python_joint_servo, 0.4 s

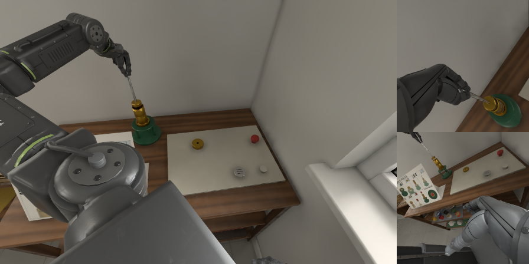R joints 8 47 -41 136 83 -67 40, 204 -28 1015, -79 44 -43, 60 70 -39, 81, tips 13 -10 103, 18 89 104, 3 89 105, -11 90 102, -24 88 86. L joints 79 119 -74 90 87 -60 15, 277 708 1178, 0 0 -100, -76 -65 0, 1, tips 12 -31 104, 20 -42 105, 6 -47 106, -9 -36 47, -18 -35 42. Torso joints 832. Base. Head 50 47. Camera 102 64 1501, 43 52 -73, 77 -64 0
right.servo_j([0.131, 0.816, -0.715, 2.375, 1.453, -1.175, 0.696])
right.gripper.move(0.081)
right.move_thumb(0.013, -0.010, 0.103)
right.move_index(0.018, 0.089, 0.104)
right.move_middle(0.003, 0.089, 0.105)
right.move_ring(-0.011, 0.090, 0.102)
right.move_little(-0.024, 0.088, 0.086)
left.servo_j([1.381, 2.074, -1.298, 1.572, 1.511, -1.041, 0.254])
left.gripper.move(0.001)
left.move_thumb(0.012, -0.031, 0.104)
left.move_index(0.020, -0.042, 0.105)
left.move_middle(0.006, -0.047, 0.106)
left.move_ring(-0.009, -0.036, 0.047)
left.move_little(-0.018, -0.035, 0.042)
torso.move(0.832)
base.move(0.000, 0.000, 0.000)
head.move(0.880, 0.823)

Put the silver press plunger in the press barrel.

right.servo_j([0.128, 0.817, -0.715, 2.373, 1.453, -1.173, 0.691])
left.servo_j([1.415, 2.061, -1.332, 1.562, 1.492, -1.036, 0.253])
left.gripper.move(0.000)
left.move_thumb(0.012, -0.040, 0.101)
left.move_index(0.019, -0.040, 0.104)
left.move_middle(0.005, -0.040, 0.102)
torso.move(0.833)
head.move(0.878, 0.823)
